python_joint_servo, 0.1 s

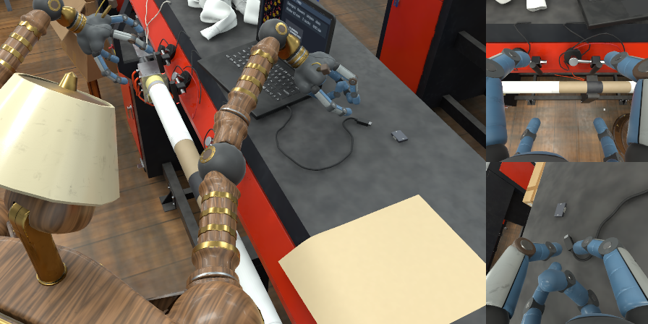R joints -28 89 51 35 72 98 71, 914 -245 1416, 7 -78 -62, -5 61 -79, 0, tips 0 -25 178, 28 0 179, 0 -26 113, -28 0 179. L joints 56 87 -62 67 -78 77 -80, 893 447 1410, 50 -50 -71, -15 -85 50, 160, tips 0 90 179, 89 0 179, 0 -90 179, -89 0 179. Torso joints 480. Camera -247 -424 2295, 66 28 -70, 40 -92 1
right.servo_j([-0.488, 1.552, 0.895, 0.612, 1.252, 1.711, 1.239])
right.gripper.move(0.000)
right.move_thumb(0.000, -0.025, 0.178)
right.move_index(0.028, 0.000, 0.179)
right.move_middle(0.000, -0.026, 0.113)
right.move_ring(-0.028, 0.000, 0.179)
left.servo_j([0.977, 1.524, -1.085, 1.165, -1.360, 1.349, -1.402])
left.gripper.move(0.160)
left.move_thumb(0.000, 0.090, 0.179)
left.move_index(0.089, 0.000, 0.179)
left.move_middle(0.000, -0.090, 0.179)
left.move_ring(-0.089, 0.000, 0.179)
torso.move(0.480)

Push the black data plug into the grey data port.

right.servo_j([-0.487, 1.548, 0.896, 0.619, 1.252, 1.706, 1.236])
right.move_index(0.027, 0.000, 0.179)
left.servo_j([0.976, 1.525, -1.085, 1.165, -1.360, 1.348, -1.402])
